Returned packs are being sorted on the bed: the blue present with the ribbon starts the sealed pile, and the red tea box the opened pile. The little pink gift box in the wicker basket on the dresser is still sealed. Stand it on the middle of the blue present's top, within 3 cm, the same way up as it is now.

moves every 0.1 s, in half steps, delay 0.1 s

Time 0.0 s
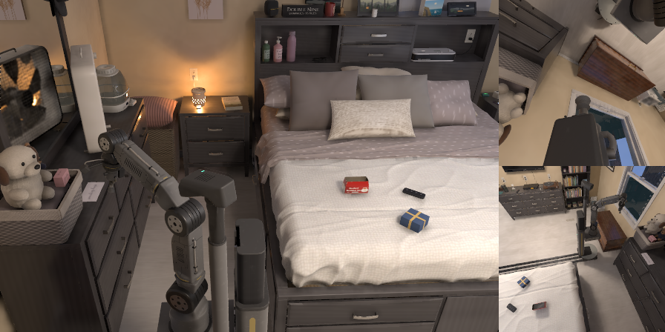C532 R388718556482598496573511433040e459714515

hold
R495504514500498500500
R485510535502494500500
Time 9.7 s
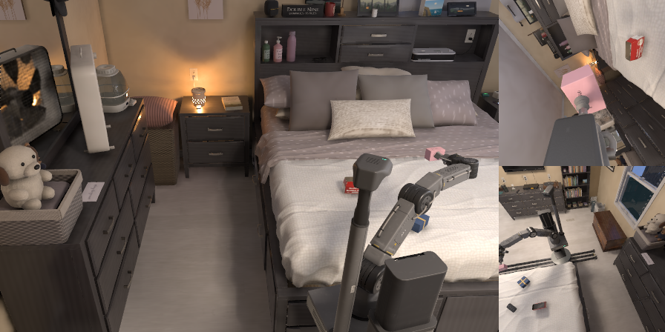C532 R724746677474520595490597477000e666740579

hold
Re507500491
Re516498479
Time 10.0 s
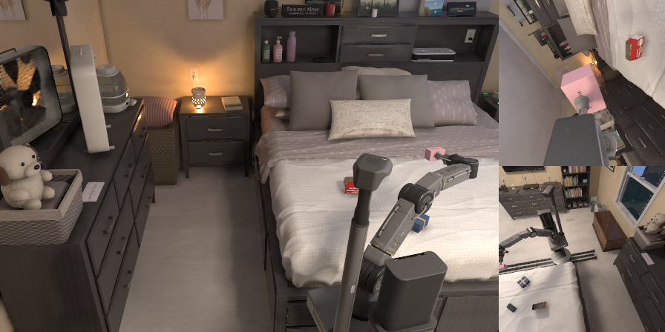C532 R724746677474520595490597477000e666740579

Re520498474
Re520500474
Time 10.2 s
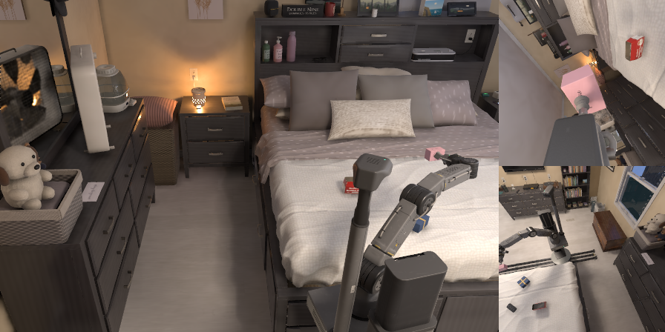C532 R724746677474520595489597477000e668740577

Re522504474
Re522506474
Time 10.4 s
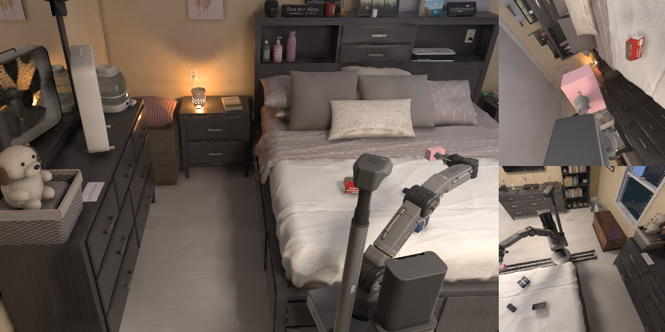C532 R724746677474520595490597477000e670740574

Re522508476
Re522508478
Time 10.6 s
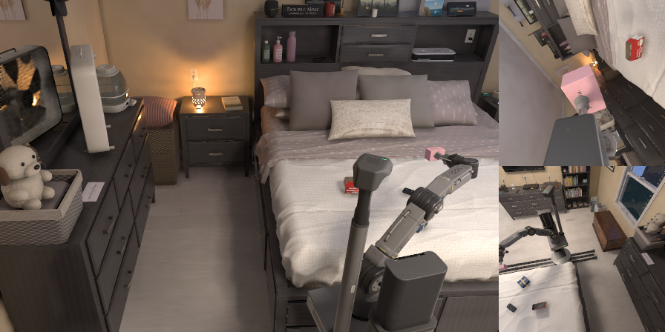C532 R724746677474520595490597477000e672740571

Re524510478
Re524512478
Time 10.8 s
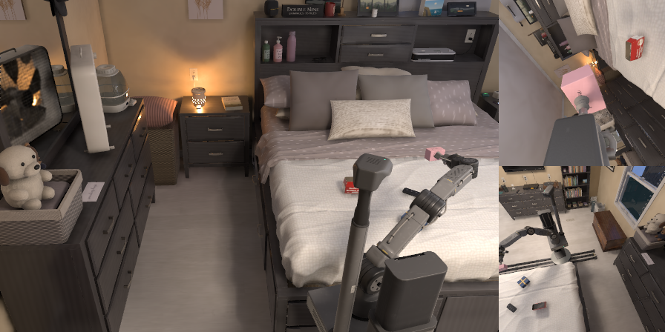C532 R724746677474520595490597477000e675741569

Re524516478
R500500500e524518480
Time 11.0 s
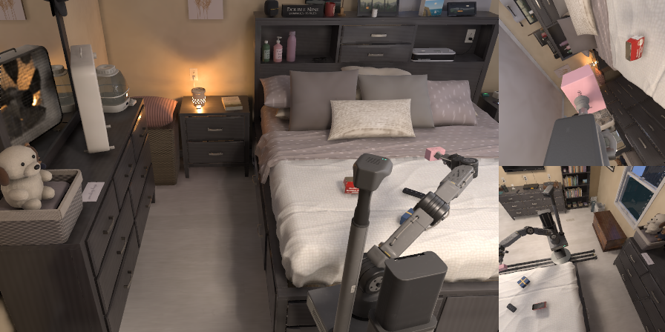C532 R724746677474520595490597477000e678742566

Re526520482
Re526520482
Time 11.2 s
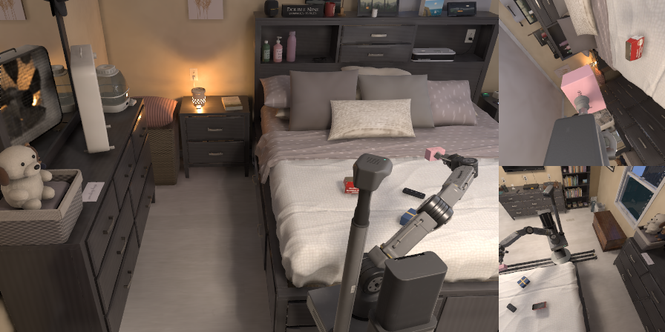C532 R724746677474520595490597477000e680744564

Re523522484
Re523524486
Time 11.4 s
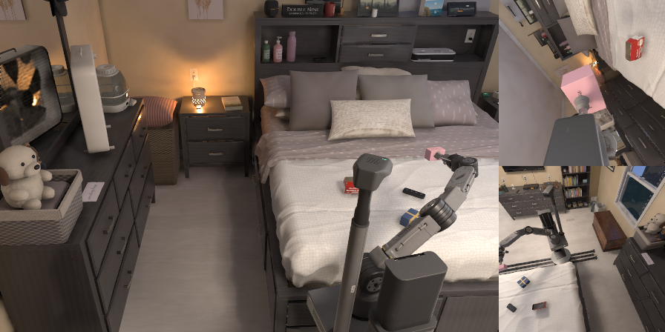C532 R724746677474520595490597477000e683747562

Re523526488
Re521526490
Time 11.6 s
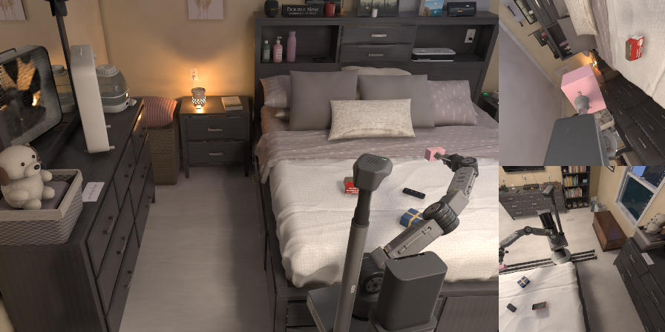C532 R724746677474520595490597477000e686749561

R500512502500504500500e517520485
R498536504500510500500e512510475
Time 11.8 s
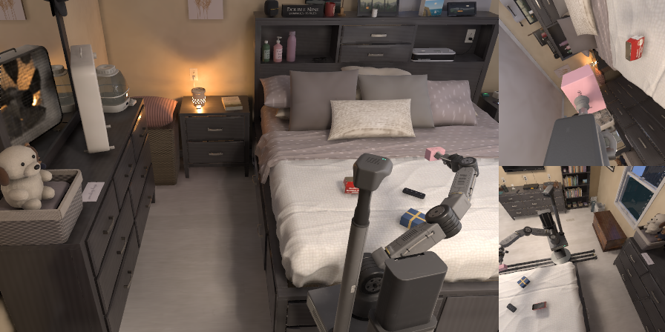C532 R724746677474520595490597477000e688752559

R496562506500518500500e511504463
R495586508500524500500
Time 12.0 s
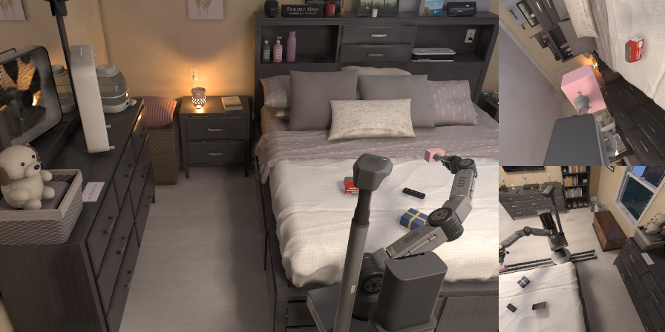C532 R724749677478520595489597477000e689753557

R495598510500528500500
R495602510500530500500
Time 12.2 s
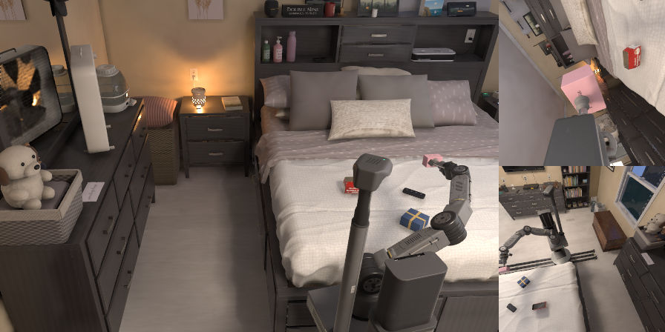C532 R724758678486520597487597479000e691754552

R493602509498530500500
R495604510498530500500
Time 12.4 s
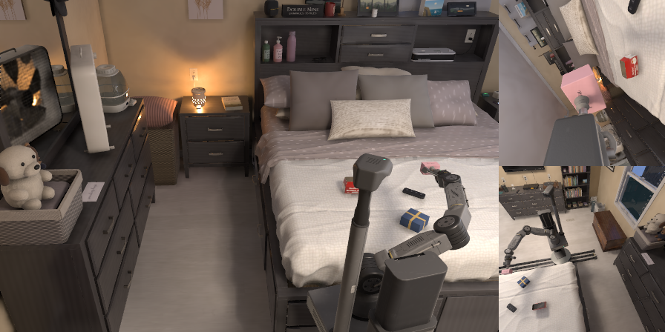C532 R723770679497519598484597481000e693756549

R495604510500530500500
R495602508500530500500
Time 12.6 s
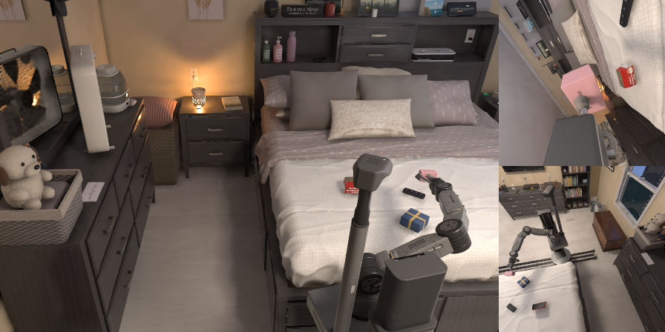C532 R722781680508520598482597482000e695760549

R495600508500530500500e523560514
R495602508504530498500e523576518
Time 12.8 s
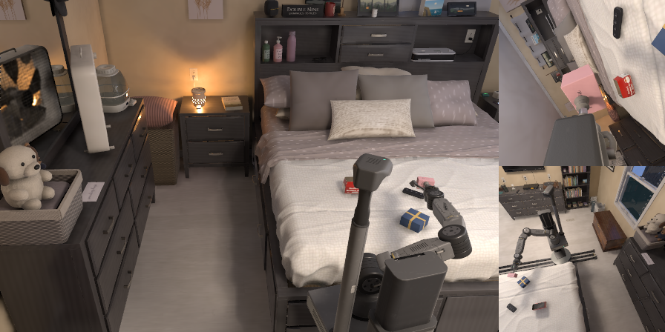C532 R722792681519520596480597484000e698767549

R495602508506530497500e522596522
R497602508508532495500e516606525
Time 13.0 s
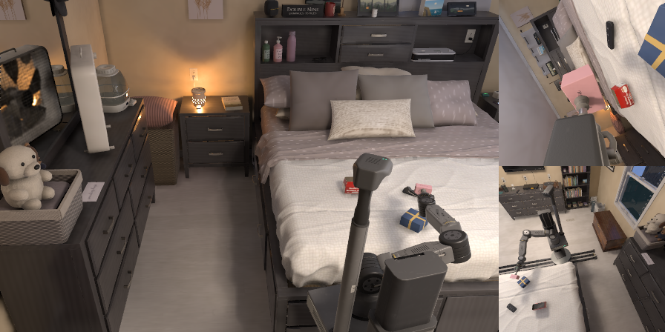C532 R721804682530518594479597488000e701775551

R497596506510530495500
R496582504508526495500
